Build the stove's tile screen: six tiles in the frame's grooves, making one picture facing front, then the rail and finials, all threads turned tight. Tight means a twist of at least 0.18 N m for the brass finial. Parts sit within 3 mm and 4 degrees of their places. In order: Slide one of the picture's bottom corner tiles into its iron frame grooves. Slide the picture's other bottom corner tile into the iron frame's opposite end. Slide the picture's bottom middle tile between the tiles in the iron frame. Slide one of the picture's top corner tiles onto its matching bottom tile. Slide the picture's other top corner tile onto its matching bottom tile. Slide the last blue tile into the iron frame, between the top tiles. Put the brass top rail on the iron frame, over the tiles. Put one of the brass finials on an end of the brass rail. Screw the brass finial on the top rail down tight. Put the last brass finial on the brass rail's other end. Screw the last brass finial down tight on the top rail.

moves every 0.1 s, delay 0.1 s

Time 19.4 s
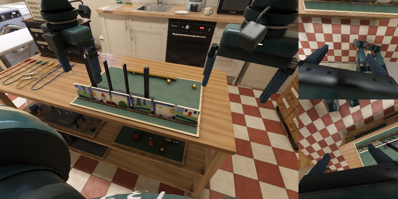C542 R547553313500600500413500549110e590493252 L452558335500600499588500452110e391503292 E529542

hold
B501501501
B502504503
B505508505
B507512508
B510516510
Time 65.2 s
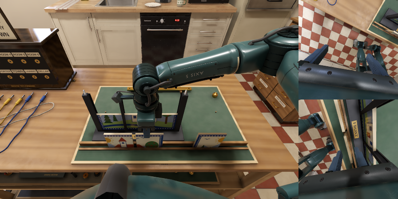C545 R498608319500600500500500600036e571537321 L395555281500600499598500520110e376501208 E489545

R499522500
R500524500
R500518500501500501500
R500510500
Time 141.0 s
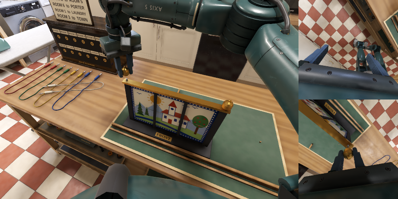C545 R479574355500600500414500448027e546524320 L395555281500600499598500520110e376501208 E489545

R502499495
R502500495
R501502497
R500503499
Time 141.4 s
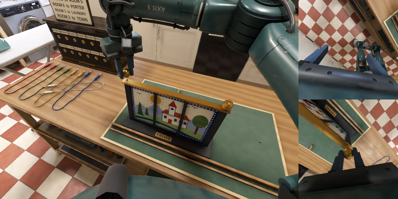C545 R480574352499600500414500449027e548524320 L395555281500600499598500520110e376501208 E489545

R500505500
R500506500
R501506500
R501505500
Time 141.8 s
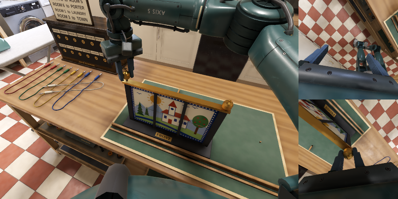C545 R480577352499600500414500449027e548525321 L395555281500600499598500520110e376501208 E489545

R500503500
hold
hold
R500502499500523500500
R500502499499546501500
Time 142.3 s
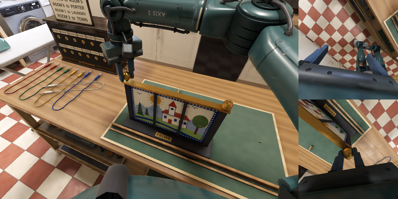C545 R480577352499600501413500451027e548525321 L395555281500600499598500520110e376501209 E489545

R500502499499556500500
R500502499499557500500
R500501499500558500500
R500500499500558500500
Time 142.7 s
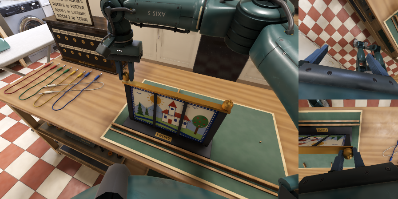C545 R480578352499600501405499530027e548524320 L395555281500600499598500520110e376501208 E489545

R500500499499557500500e499492498
R500500499499557500500
R500500499500557500500
R499499500500557500500
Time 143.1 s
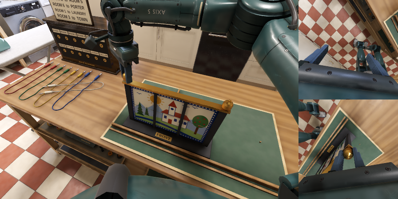C545 R480578352499600500459500591027e548522320 L395555281500600499598500520110e376501208 E489545

R499499500500557500500
R499499500500557500500
R500500500500557500500
R500500500500557500500
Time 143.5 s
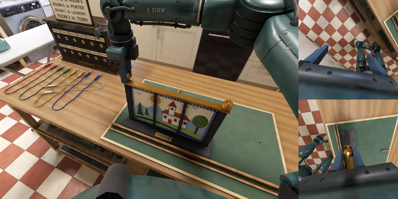C545 R480578352499600500540500592027e547520319 L395555281500600499598500520110e376501208 E489545

R500500500500557500500e499491497
R500500500500557500500
R500499500500557500500
R500500500500556500500
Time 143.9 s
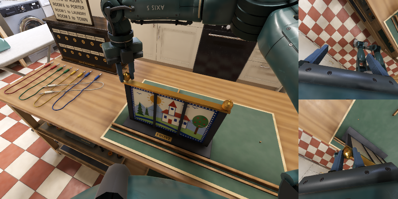C545 R480578352499600500595501532027e547516318 L395555281500600499598500520110e376501209 E489545

R501500500500557500500
R501500500500557500500
R500499500500557500500e496489495
R501499500500557499500
